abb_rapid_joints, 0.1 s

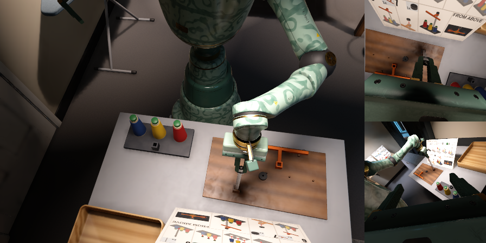R joints 60 47 -37 119 -92 74 -30, 401 -72 516, 7 91 -40, 96 -18 -23, 110. L joints 23 55 -12 97 87 -115 -102, 453 481 240, 22 13 -97, 48 -88 -1, 11. Torso joints 463. Base. Camera 719 589 1020, -31 -38 -87, -64 76 -10
T_ROB_R: MoveAbsJ [59.9,46.5,-37.1,119.1,-91.9,73.9,-29.8], vmax, fine, tool0;
T_ROB_R: g_MoveTo 110.0;
T_ROB_L: MoveAbsJ [23.2,55.0,-11.7,97.2,86.6,-115.5,-101.7], vmax, fine, tool0;
T_ROB_L: g_MoveTo 11.2;
Set_torso [463.2];
Set_base [0.0,0.0,0.0];

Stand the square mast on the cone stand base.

T_ROB_L: MoveAbsJ [23.7,55.7,-11.8,97.7,87.9,-116.4,-100.9], vmax, fine, tool0;
T_ROB_L: g_MoveTo 0.3;
